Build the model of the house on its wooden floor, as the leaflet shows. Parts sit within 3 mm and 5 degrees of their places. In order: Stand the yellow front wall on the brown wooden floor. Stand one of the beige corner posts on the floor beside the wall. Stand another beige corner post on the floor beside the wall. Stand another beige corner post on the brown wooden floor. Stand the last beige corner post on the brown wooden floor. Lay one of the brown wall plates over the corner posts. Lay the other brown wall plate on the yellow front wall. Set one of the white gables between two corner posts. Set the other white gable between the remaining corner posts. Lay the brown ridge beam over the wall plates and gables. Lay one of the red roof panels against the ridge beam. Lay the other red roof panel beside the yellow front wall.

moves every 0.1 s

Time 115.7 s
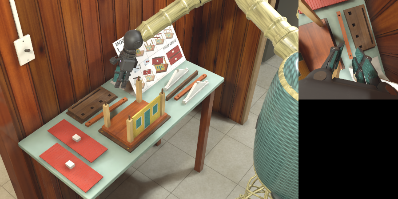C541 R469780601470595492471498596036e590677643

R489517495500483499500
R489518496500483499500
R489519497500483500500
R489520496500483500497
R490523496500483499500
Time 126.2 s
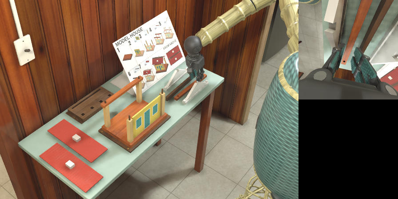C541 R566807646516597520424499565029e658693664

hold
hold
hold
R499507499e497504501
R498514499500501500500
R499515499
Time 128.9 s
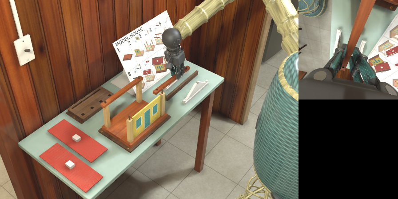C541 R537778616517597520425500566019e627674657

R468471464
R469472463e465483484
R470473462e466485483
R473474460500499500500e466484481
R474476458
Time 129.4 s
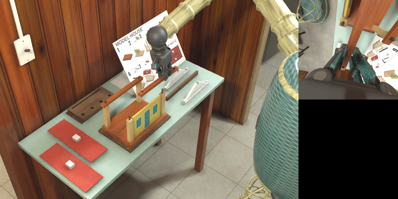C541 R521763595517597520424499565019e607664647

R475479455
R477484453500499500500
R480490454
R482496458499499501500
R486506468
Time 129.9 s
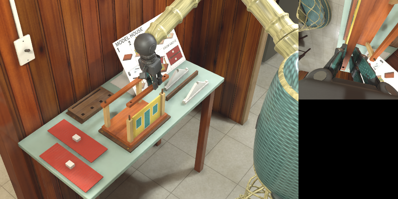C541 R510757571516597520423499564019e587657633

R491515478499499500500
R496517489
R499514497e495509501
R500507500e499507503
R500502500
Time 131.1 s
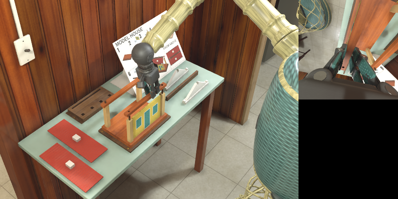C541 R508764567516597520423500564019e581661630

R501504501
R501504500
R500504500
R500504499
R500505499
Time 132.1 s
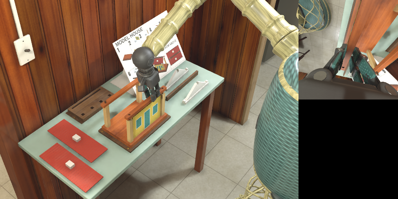C541 R508769567516597520423500564019e579663630

R500505500
R500504500
R500504500
R500504500
R500504499
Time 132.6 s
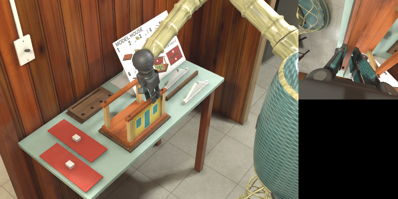C541 R508772567516597520423500564019e578664630

R500504499
R500503500
hold
hold
R500500500
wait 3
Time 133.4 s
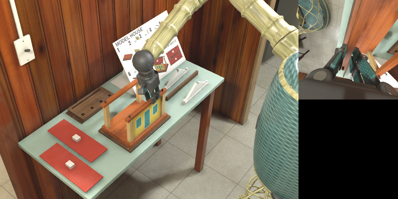C541 R508773567516597520423500564019e578665630

R500500499500500500517
hold
hold
hold
hold
hold
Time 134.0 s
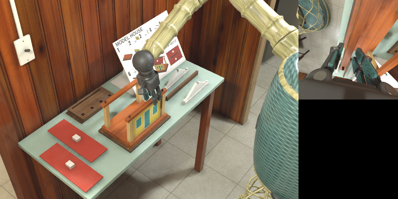C541 R508773567516597520423500564036e578665630

R500489500500501500500
R501478502501503501500
R505476505502507502500
R509480507502511502500
R510486510503515503500
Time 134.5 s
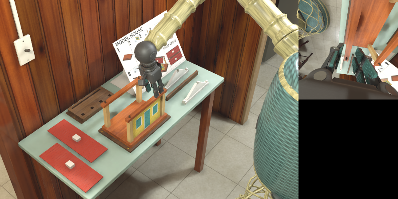C541 R511763569516597520432496573036e583659631

R511492512503517504500
R511494512503517504500
R512496512504517503500
R512498511504518503500
R511499511503518504500
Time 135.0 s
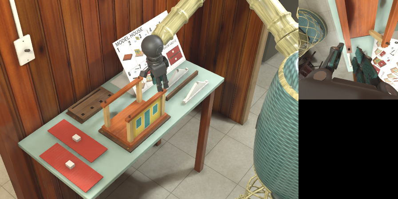C541 R517761576515597521461486591036e591655634

R511498512503517504500
R512498512504517504500
R511499511504518504500e513498506
R511500511503518504500
R512500512503517503500
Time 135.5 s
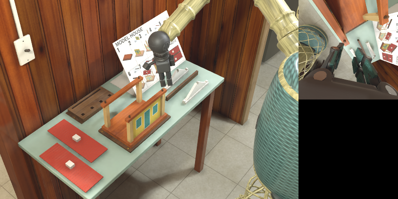C541 R523760583515597521495479598036e600653638

R512500512504517503497
R511500512504517504500
R511501511503517504500
R512503512503518504500
R512504512504518504500
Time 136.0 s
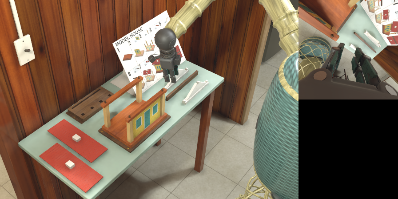C541 R530761590515596522529474592033e607651641

R511504511504517504500
R511504511503517503500
R512505512503517503500
R512506512504517504500
R511506511504518504500e511503506
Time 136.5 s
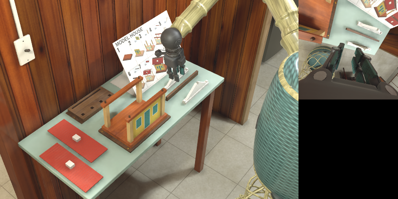C541 R536764597515596524560472575033e614651643

R511505511504518504500
R512506512503517504500
R512506512503517504500
R511506511504517503500
R511505511504517503500
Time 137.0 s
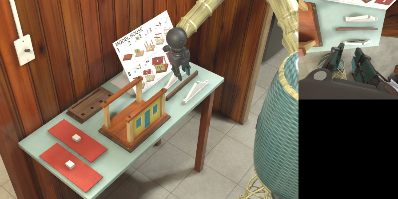C541 R542768604516596524583474549033e620652646

R511505511504517504500
R512506511503518504497
R512506511503518504500
R511506512504517504500
R511506511504517504500
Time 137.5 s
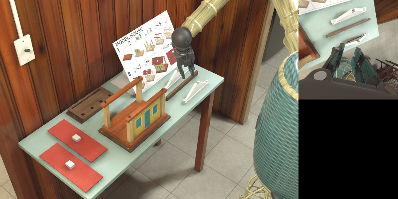C541 R549771611516595525596479517030e627653648

R512506511503517504500e514506506
R512506512503517504500e514507506
R512506512504518503500e512506505
R511506511504518503500e512505505
R511506510504517504500e512504504
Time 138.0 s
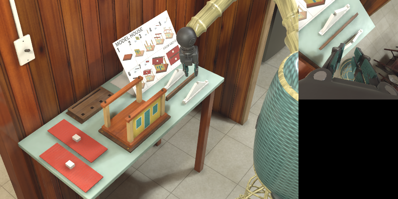C541 R555775617518595525598486483030e634656651

R512506511503517504500
R512507512503517504500
R511508512504518504500
R511510511504517503500
R511512510503516503500
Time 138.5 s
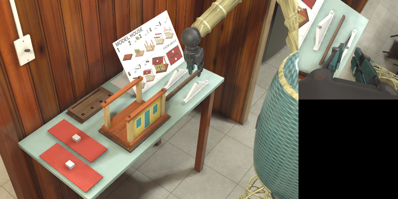C541 R561779624519595524587495451030e641659654

R510515510503515503500
R508520508503512503500
R506523505502509502500
R503515502
hold
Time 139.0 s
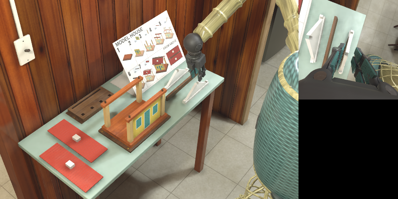C541 R564789628519595524578500437030e642664656

R500499499
hold
R500501499
R500505500
R500509500
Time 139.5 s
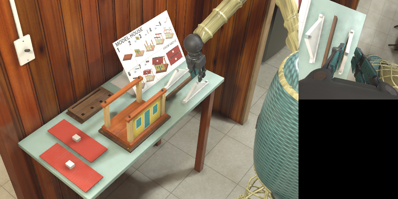C541 R565790627519595524578500437030e641665656

R500507499
hold
hold
hold
hold
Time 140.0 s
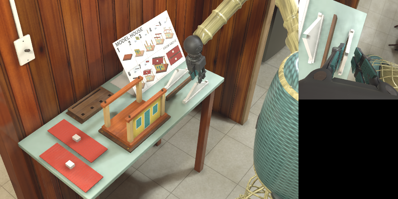C541 R565791627519595524578500437030e640665656

R499508500
R499516500
R500522500500501500500e490512503
R500525500
R500524500
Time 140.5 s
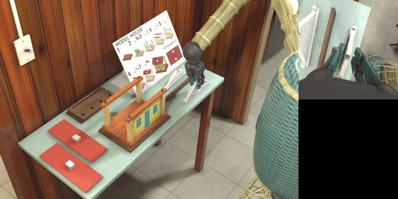C541 R564802628520595524577500437030e635670657

R500519499
R500514499
R500509499
hold
hold
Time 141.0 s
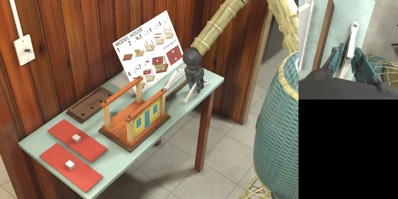C541 R564808627519595524577500437030e631673657

R499499500500500501470
hold
hold
R500500499
hold
hold
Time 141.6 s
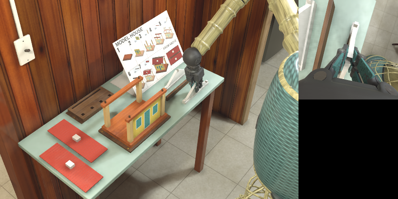C541 R564808627518595524577501437011e632673657

R499488498500499499500
R496476497500497499500
R489464491500493500500
R483458485501489500500
R477456481501486500500
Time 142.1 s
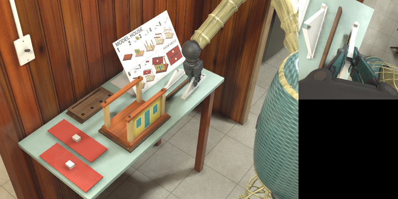C541 R560794624516595526584501445011e633665655

R473459480500484499500e490478489
R472461479499482499500
R472463478500482500500
R472464477500482501500
R471464477500482500500
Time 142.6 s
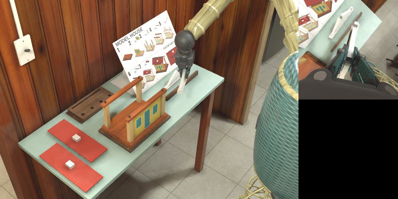C541 R547774613508595530596501472011e627652648

R470466476500482500500
R468469475499483500500
R465474472499483500500
R463479469500482500500
R461484468500483500500e468493484
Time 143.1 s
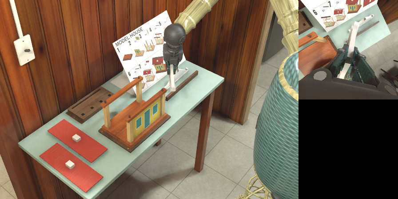C541 R527757597497595531600500509011e615642638

R460489467500484501500
R459492467500483501500
R458493467499483501500
R459494466499484500500
R459494467500484501500
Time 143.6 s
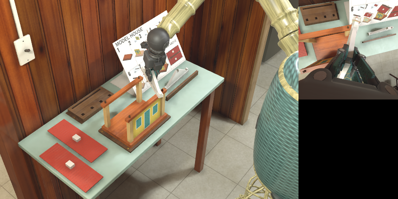C541 R507752580489595529593500537011e595641627

R458494467500484501500
R458494466500484501500e469507482
R459496467500484501500
R459498468499485501500
R461501469499486500500
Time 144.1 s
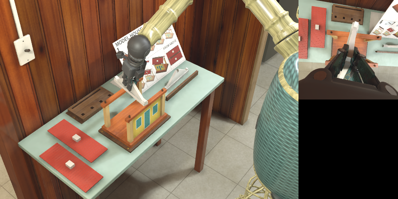C541 R482749559480595523576500565011e578644616

R465506471500486500500
R474515480500490501500
R484520488500494501500
R493519496500497501500
R499514499
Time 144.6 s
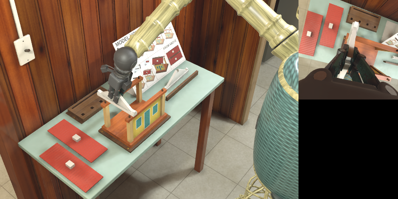C541 R470757549477595520564499577011e566650608

R501507500
hold
hold
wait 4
R500501500
R500503500
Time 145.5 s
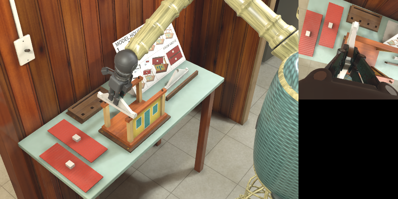C541 R470759549476595520564500577011e565651609

R500505500
R500505500
R500504500
R501504500
R501504500
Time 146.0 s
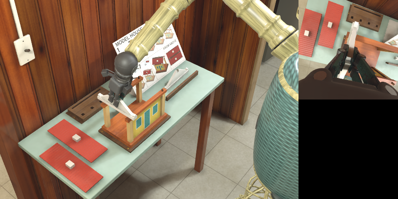C541 R470761549476595520564500577011e565652609

R500504500
R500504500
R500504499
R500503499
R500502500
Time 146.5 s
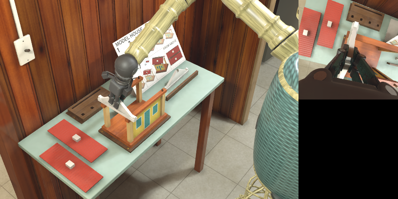C541 R470764549476595520564500577011e564653608

R500501500500500501500
hold
hold
R500502500500500500516
hold
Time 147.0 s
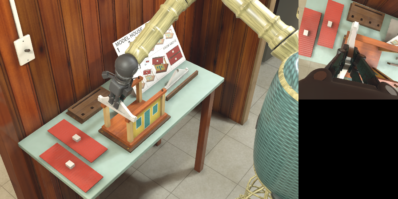C541 R470764549476595519564501577015e564654609

R500501500
hold
hold
hold
hold
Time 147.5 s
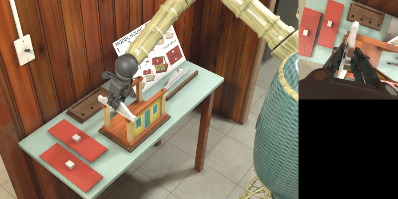C541 R470764549476595519564501577028e564654609

R500489500
R500479500
R501473499
R501473500
R502473504500501500500
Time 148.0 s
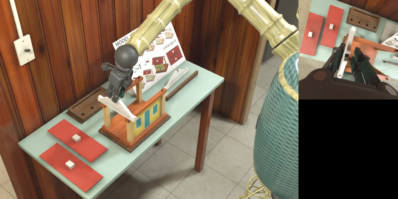C541 R470752549476595519564501577028e568649609

R505474510500503500500
R512480521500507500500
R519487531500511500500
R525497539501514500500
R528505543501516500500e525498522
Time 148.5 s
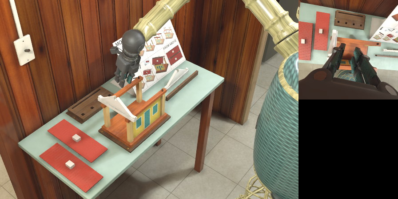C541 R478745563479595523575501566028e579643616

R530511543500518499500
R530514543500519499500
R529515542501518500500
R530516540501518500500
R530516540501518499500
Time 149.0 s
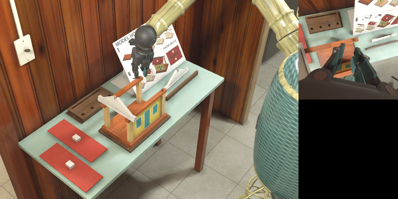C541 R496754589489595530594501533028e592644628

R529516541501518499500
R529516541500518500500
R530516540500518500500
R530516540501519499500e523510517
R529516540501518499500e522511517
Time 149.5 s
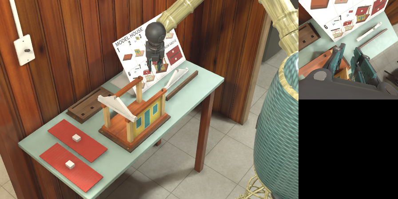C541 R512763612500595532600501498028e605648638

R529516540501518499500e523511516
R529516540501518500503
R530516540501518500500
R530516540501518500500
R529518540501518499500
